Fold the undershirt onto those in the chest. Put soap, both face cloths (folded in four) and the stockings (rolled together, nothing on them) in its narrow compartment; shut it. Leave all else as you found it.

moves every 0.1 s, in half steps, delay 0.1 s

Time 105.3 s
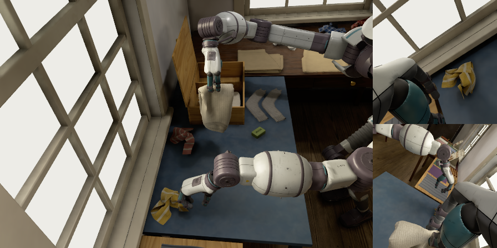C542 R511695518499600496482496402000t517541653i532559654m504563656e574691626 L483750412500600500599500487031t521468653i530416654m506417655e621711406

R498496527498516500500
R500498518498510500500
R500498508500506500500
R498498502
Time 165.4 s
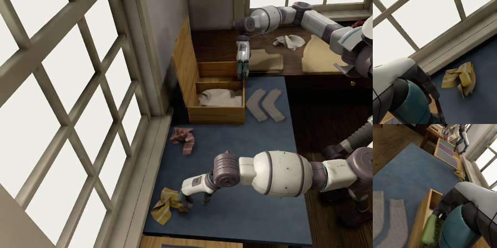C542 R553741611499600498470498405060t522517653i530597655m506597654e649707699 L483750412500600500599500487031t521468653i530416654m506417655e621711406

R483508598502486500500
R485512598502486500500e511504506
R486516595502488500500e509506504
R485524591502488500500e505506503
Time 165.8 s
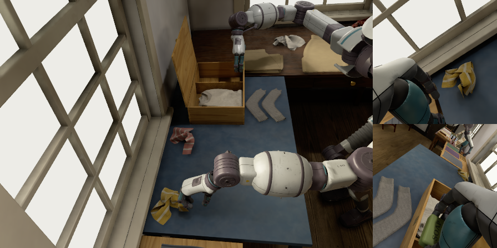C542 R550742631499600498480498402060t522517653i530597655m506597654e653707700 L483750412500600500599500487031t521468653i530416654m506417655e621711406

R487542579502490500500e503502503
R489562562502494500500e500502502
R494570536e502504502
R498566517
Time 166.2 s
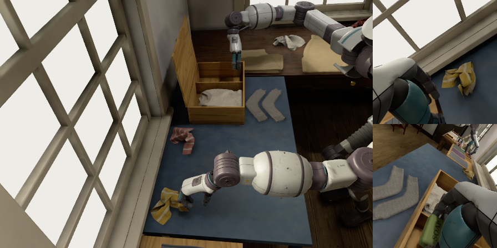C542 R547750647499600498487498401060t522517653i530597655m506597654e654708700 L483750412500600500599500487031t521468653i530416654m506417655e621711406

R501552504
R500536500
R500520500
hold
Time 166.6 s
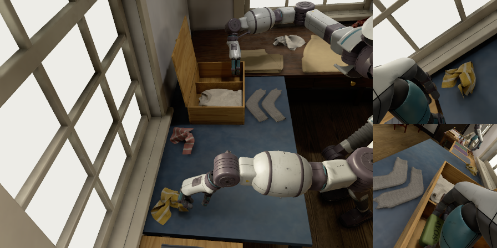C542 R547762649500600498487498401060t522517653i530597655m506597654e654708700 L483750412500600500599500487031t521468653i530416654m506417655e621711406

hold
hold
R502506500
R502516502
R505528503
